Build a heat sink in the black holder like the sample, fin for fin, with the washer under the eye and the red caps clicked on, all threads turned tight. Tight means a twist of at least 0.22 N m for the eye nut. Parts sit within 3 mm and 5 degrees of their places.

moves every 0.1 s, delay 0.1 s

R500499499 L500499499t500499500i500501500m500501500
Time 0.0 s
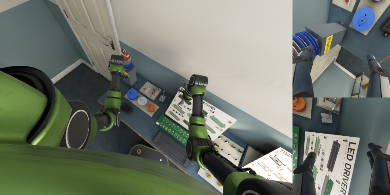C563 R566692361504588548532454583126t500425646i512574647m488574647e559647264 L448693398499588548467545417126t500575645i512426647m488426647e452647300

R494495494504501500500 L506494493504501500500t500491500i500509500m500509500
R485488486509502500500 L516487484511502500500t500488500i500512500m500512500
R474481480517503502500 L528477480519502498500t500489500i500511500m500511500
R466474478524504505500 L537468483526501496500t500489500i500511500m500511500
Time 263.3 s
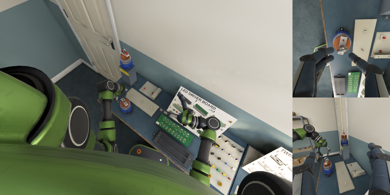C562 R533655328437500578578500563126t500425646i512574647m488574647e549652216 L453699358498600499571502570036t500527646i512474646m488474647e452653260

L504500503492552516500
L505500501493566518500
L507499499495573520500
L507499497499576521500
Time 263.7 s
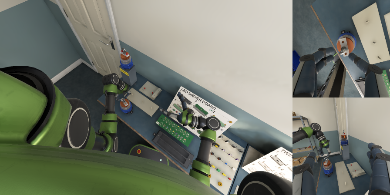C562 R533655328437500578578500563126t500425646i512574647m488574647e549652216 L453700359479598497595521524036t500527646i512474646m488474647e451653270

L507499494503578520500
L505499492507578518500
L504499491509578515500
L501499490509577511500
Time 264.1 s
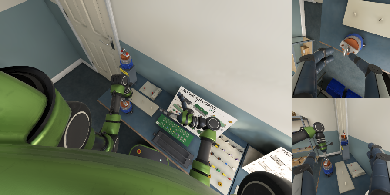C562 R533655328437500578578500563126t500425646i512574647m488574647e549652216 L454700358466591524576542451036t500527646i512474646m488474647e451653269

L500499491508574508500
L499499492506561504500
L499501494504546502500
L499507497500528501500
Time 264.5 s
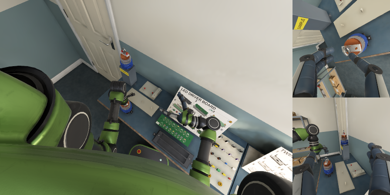C562 R533655328437500578578500563126t500425646i512574647m488574647e549652216 L455699357487585551521552417036t500527646i512474646m488474647e450653259

L500515499498514500500
L500520500497506500500
L500521500
L500517499
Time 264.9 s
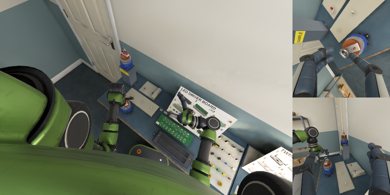C562 R533655328437500578578500563126t500425646i512574647m488574647e549652216 L455704357497586551506551414036t500527646i512474646m488474647e450653257

L500511499
L500506498
hold
hold
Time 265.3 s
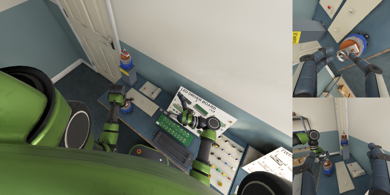C562 R533655328437500578578500563126t500425646i512574647m488574647e549652216 L455707357497586550506550414036t500527646i512474646m488474647e450653258

hold
L500501499500499500500t500495500i500504500m500504500
L500502499500498500500t500494500i500505500m500505500
Lt500494500m500505500
Lt500494500i500505500m500505500
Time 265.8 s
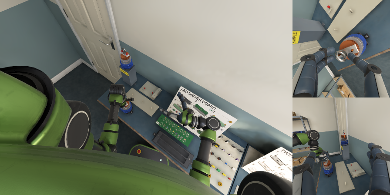C562 R533655328437500578578500563126t500425646i512574647m488574647e549652216 L455708357496586550506550414030t500524646i512477646m488477647e450653258

Lt500494500i500505500m500505500
Lt500494500i500505500m500505500
Lt500494500i500505500m500505500
Lt500495500i500505500m500501500
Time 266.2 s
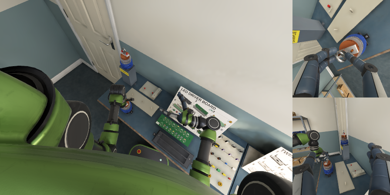C562 R533655328437500578578500563126t500425646i512574647m488574647e549652216 L455708357496586550507550414017t500516646i512482646m488482647e450653258

Li500505500m500499500
L500500499i500505500
L500500499500501500500t500494498i500503499m500506499
L500500499500503500500t500488495i500507497m500512497
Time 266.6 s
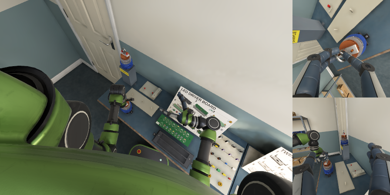C562 R533655328437500578578500563126t500425646i512574647m488574647e549652216 L455708357496586550507550414009t500512646i512488647m488483647e450653258

L499499499500506500500t500484492i500510495m500515495
L499499498500509500500t500492495i500507497m500511496
L499499498500510500500t500502501i500499501m500503499
L499498497500511500500t500503502i500497502m500501500
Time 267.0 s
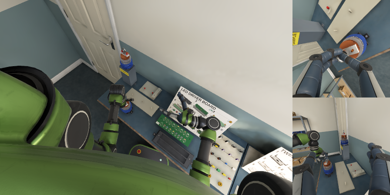C562 R533655328437500578578500563126t500425646i512574647m488574647e549652216 L455709357498587550503550414000t500502642i512494644m488490646e450653258

L499498497500511500500t500503502
L499499497500511500500
L499499498500511500500
L499499498500511500500t500503501
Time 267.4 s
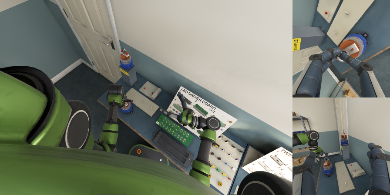C562 R533655328437500578578500563126t500425646i512574647m488574647e549652216 L455708356504587550493550414000t500505644i512492645m488489646e450653257

L499499498500511501500i500498501m500501500
L499499498500511501500t500504501
L499500498500511501500m500500499
L499500498500510500500m500499500
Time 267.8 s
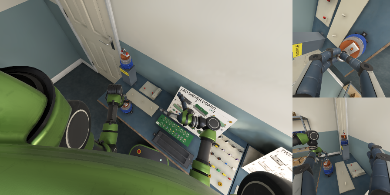C562 R533655328437500578578500563126t500425646i512574647m488574647e549652216 L455708356509587549484550415000t500506644i512490646m488489646e450653257

L499500499500508500500i500499500
L499500499500506500500t500502501i500500499m500501500
L499500499500505501500t500501500i500501499m500502499
L500499498500505501500i500502499
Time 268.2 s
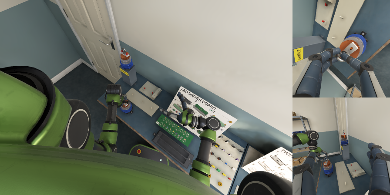C562 R533655328437500578578500563126t500425646i512574647m488574647e549652216 L455708356514587548477550416000t500506644i512490646m488489646e451653258

L500499498500505501500t500499500m500503499
L500499498500505500500t500498499i500503499m500504498
L500499499500504500500i500503499m500505498
L499499499500504500500
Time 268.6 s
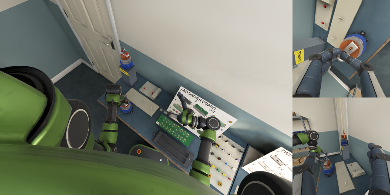C562 R533655328437500578578500563126t500425646i512574647m488574647e549652216 L455708356515587547473549417000t500506643i512492645m488489646e451653258

L499499499500504500500t500499500i500501500m500504499
L499499498500505500500
L500499498500505501500
L500499499500499500500
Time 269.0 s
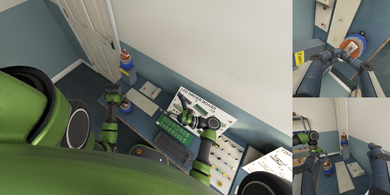C562 R533655328437500578578500563126t500425646i512574647m488574647e549652216 L455708356517587546471549418000t500506643i512493645m488489646e451653258

hold
hold
hold
hold
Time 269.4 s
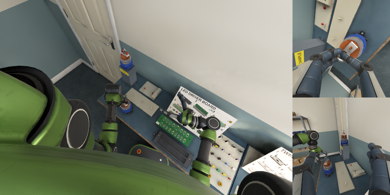C562 R533655328437500578578500563126t500425646i512574647m488574647e549652216 L455708356516587546472549417000t500506643i512493645m488489646e451653258

L501500498500503501500t500501500i500498500m500502499
L502501497500505501500t500502501i500497501
L502501497500507501500m500501499
L501501497500508501500
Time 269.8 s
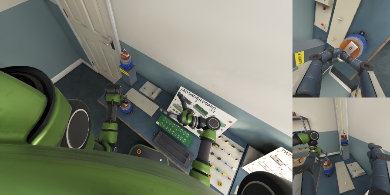C562 R533655328437500578578500563126t500425646i512574647m488574647e549652216 L455708356517587546470549418000t500506643i512492645m488489646e451653259

L500501498500508500500m500502499
L500501498499508500500t500501500
L500501498499507500500i500501500
L500499499500498500500
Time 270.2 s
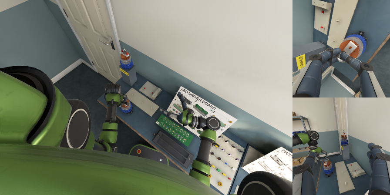C562 R533655328437500578578500563126t500425646i512574647m488574647e549652216 L455709356520587544464549420000t500506643i512491646m488488646e451653259

hold
hold
hold
hold
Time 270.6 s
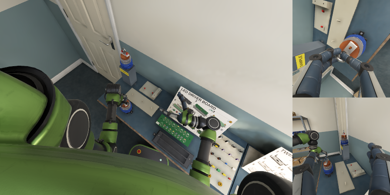C562 R533655328437500578578500563126t500425646i512574647m488574647e549652216 L455709356519587545467549419000t500506643i512492646m488488646e451653259

L500500498500503501500t500499500i500501499m500504499
L500501497500505501500
L499501497500507501500
L499501498500508500500
L499500498499508500500
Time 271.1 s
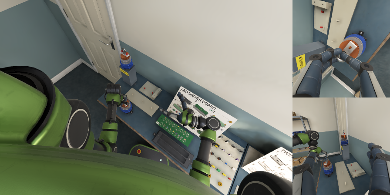C562 R533655328437500578578500563126t500425646i512574647m488574647e549652216 L455709356519588544464548420000t500505643i512493645m488488646e451653259

L500500498499508500500m500504499
L500500498499507501500t500501501i500499501
L500499499501498500500m500504499
Lt500501500
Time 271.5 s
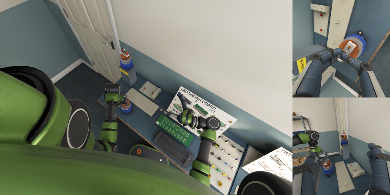C562 R533655328437500578578500563126t500425646i512574647m488574647e549652216 L455709356522588542459548422000t500505643i512493645m488488647e451653259

hold
hold
L500500499500500500500
L500500499499502500500t500501501m500502499
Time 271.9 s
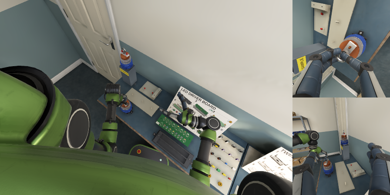C562 R533655328437500578578500563126t500425646i512574647m488574647e549652216 L455709356521587544462549421000t500506643i512492646m488488646e451653259

L500501498499504500500
L500501498499506500500t500502501i500499500
L500501498499507500500
L499501498499507501500t500503501m500502499
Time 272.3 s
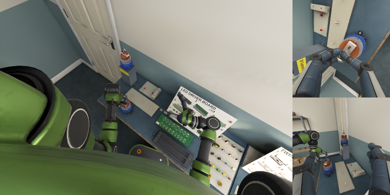C562 R533655328437500578578500563126t500425646i512574647m488574647e549652216 L455709356523588542459548422000t500506644i512491646m488488646e451653260

L499501498499508501500
L499501499499508501500t500502501
L499501499499508501500t500501500i500501500m500503499
L500501499499507501500m500504499
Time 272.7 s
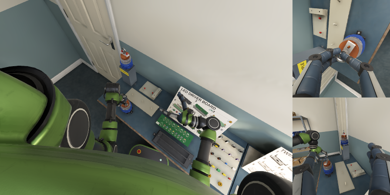C562 R533655328437500578578500563126t500425646i512574647m488574647e549652216 L455709356525588539453547425000t500506643i512491646m488488646e451653260

Lt500501500
L500499499500500500500t500499500i500501499m500505499
hold
hold
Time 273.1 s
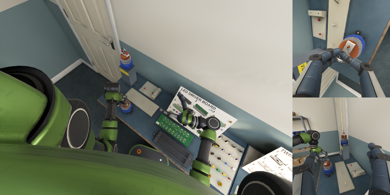C562 R533655328437500578578500563126t500425646i512574647m488574647e549652216 L455709356526589538451546426000t500506643i512492645m488488646e451653261

hold
hold
L500500498502496500500
L501501498503491500500t500504501i500496501m500500499
L501501498503487499500t500514502i500488502m500493500
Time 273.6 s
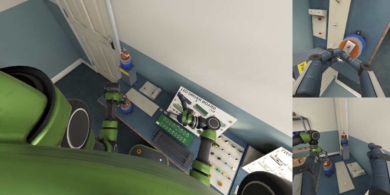C562 R533655328437500578578500563126t500425646i512574647m488574647e549652216 L455709356525589539453546425000t500506643i512492645m488488647e451653261

L502501498502486499500t500519502i500483502m500487500
L501500498501489499500t500521502i500486501m500486501
Lt500518501m500488500
L500498499t500507500i500496500
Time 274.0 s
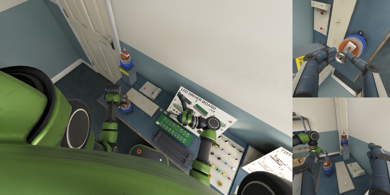C562 R533655328437500578578500563126t500425646i512574647m488574647e549652216 L455709356520587544464548420027t500522645i512478647m488477647e451653259

L500496499t500501500m500499500
L500493499t500498500m500502500
L500490499t500498500
L499484499
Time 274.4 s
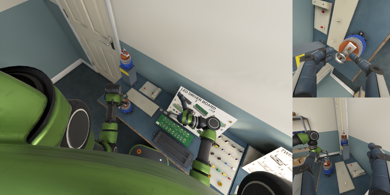C562 R533655328437500578578500563126t500425646i512574647m488574647e549652216 L455708356519587545466549419038t500528645i512474647m488473647e451653259

L499480499501499500500
L500478499503494499500
L501481498505485499500
L503487499505470499500
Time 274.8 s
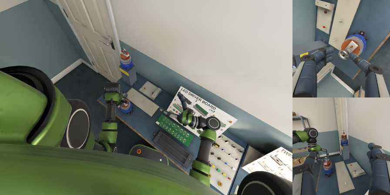C562 R533655328437500578578500563126t500425646i512574647m488574647e549652216 L455703356519587546467549419036t500527645i512474647m488474647e451653258

L504492500503454499500
L505496502500442499500
L505499503497434499500
L504500504494430497500
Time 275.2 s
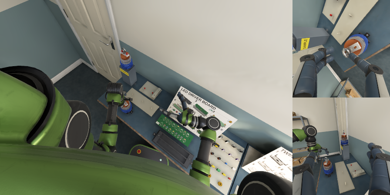C562 R533655328437500578578500563126t500425646i512574647m488574647e549652217 L456700357499585553501553415036t500527645i512474647m488474647e450653257

L502500505491428495500
L500500505490427491500
L498500505490427487500
L496499504491428484500
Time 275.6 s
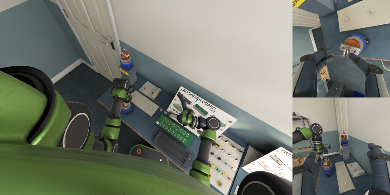C562 R533655328437500578578500563126t500425646i512574647m488574647e549652216 L456700358469589534561546435036t500527645i512474647m488474647e450653266

L495499503494428481500
L494498501497430480500
L495498500500434481500
L496498499502447485500
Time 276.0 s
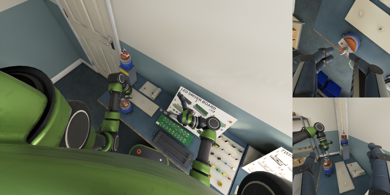C562 R533655328437500578578500563126t500425646i512574647m488574647e549652216 L454700359472596503596528495036t500527645i512474647m488474647e451653272

L497498498503461488500
L498497496505477486500
L498495494507488484500
L498495494507495486500
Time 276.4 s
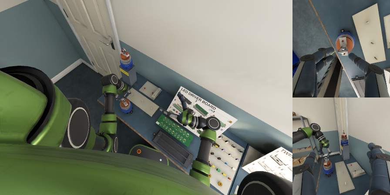C562 R533655328437500578578500563126t500425646i512574647m488574647e549652216 L454700358488599495590513542036t500527645i512474647m488474647e451653268

hold
hold
hold
hold
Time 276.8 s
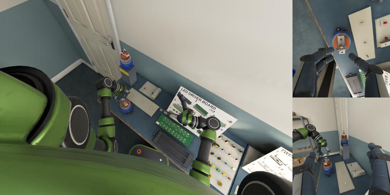C562 R533655328437500578578500563126t500425646i512574647m488574647e549652216 L454699357500600500588500547036t500527645i512474647m488474647e451653264

hold
L500511499500495500500
L500523499500490500500
L500536499500487500500
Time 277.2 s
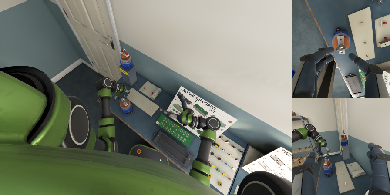C562 R533655328437500578578500563126t500425646i512574647m488574647e549652216 L453699357500600501588499547036t500527645i512474647m488474647e451653264

L500542499500486500500
L500541499
L500535499
L500523499
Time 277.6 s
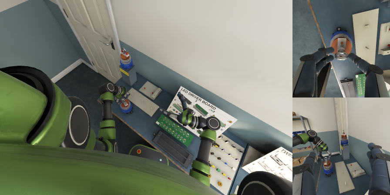C562 R533655328437500578578500563126t500425646i512574647m488574647e549652216 L454711358500600500581500559036t500527645i512474647m488474647e451653262

hold
hold
hold
hold
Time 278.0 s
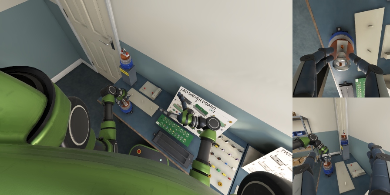C562 R533655328437500578578500563126t500425646i512574647m488574647e549652216 L454717358500600500580500560036t500527645i512474647m488474647e451653262

hold
Lt500495500i500505500m500505500
hold
Li500505500m500505500
Lt500496500i500505500m500505500
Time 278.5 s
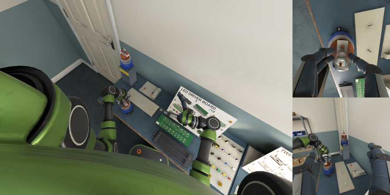C562 R533655328437500578578500563126t500425646i512574647m488574647e549652216 L454717358500600500580500560030t500524645i512477647m488477647e451653262

Lt500496500i500505500m500505500
Lt500496500i500505500m500505500
Lt500501500i500501500m500505500
Lt500492497i500507497m500507497
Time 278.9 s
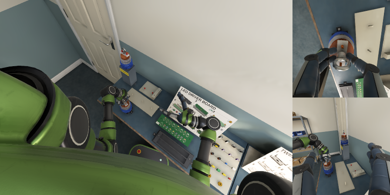C562 R533655328437500578578500563126t500425646i512574647m488574647e549652216 L454717358500600500580500560022t500521646i512482647m488482647e452653262

Lt500482492i500514494m500513494
Lt500475488i500519492m500518492
hold
hold
Lt500478490
hold
L500498499
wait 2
L500498499500496500500
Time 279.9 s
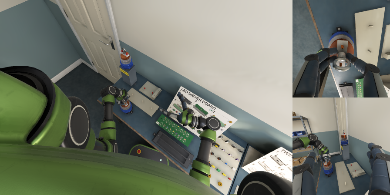C562 R533655328437500578578500563126t500425646i512574647m488574647e549652216 L454717357500600500580500560018t500518644i512483646m488483646e452653262

L500497499500493500500
L500498499500488500500
L500498499501485500500
L500498499501482500500
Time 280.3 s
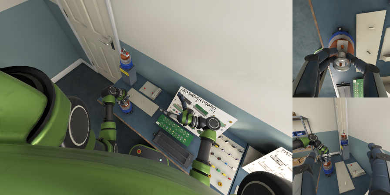C562 R533655328437500578578500563126t500425646i512574647m488574647e549652216 L454717357500600500575500566018t500518644i512483646m488483646e452653261

L500497499501481500500
L500498499500480500500
L500498499500481500500m500519492
L500498499501483500500
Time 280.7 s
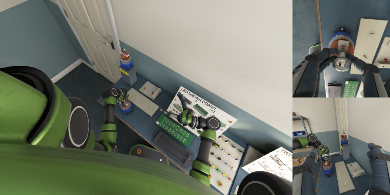C562 R533655328437500578578500563126t500425646i512574647m488574647e549652216 L454717358500600500561500579018t500518644i512484646m488483646e452653258

L500498499501486500500
hold
hold
hold
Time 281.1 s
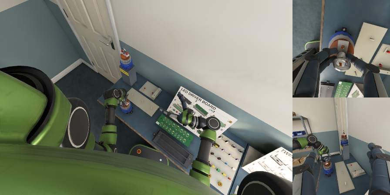C562 R533655328437500578578500563126t500425646i512574647m488574647e549652216 L454717358500600500550500587018t500518644i512484646m488483646e452653256

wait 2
Lt500483493i500513495m500515494
Lt500494498i500505498m500505498
Lt500501500i500499500m500499500
L500498499t500502500i500498500m500498500
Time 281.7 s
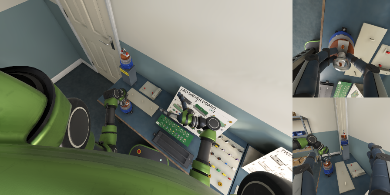C562 R533655328437500578578500563126t500425646i512574647m488574647e549652216 L454717358500600500549500587020t500519644i512483646m488482646e452653256

Lt500503500i500497500m500497500
Lt500504500i500496500m500497500
Lt500506500i500493500m500494500
Lt500504501
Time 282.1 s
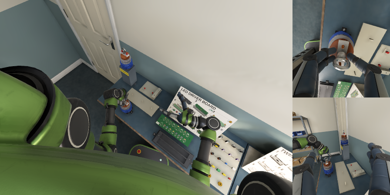C562 R533655328437500578578500563126t500425646i512574647m488574647e549652216 L454717358500600501549500587027t500523644i512479646m488478647e452653256

hold
Lt500501501
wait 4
L500500499
hold
hold
L497494500499499501500
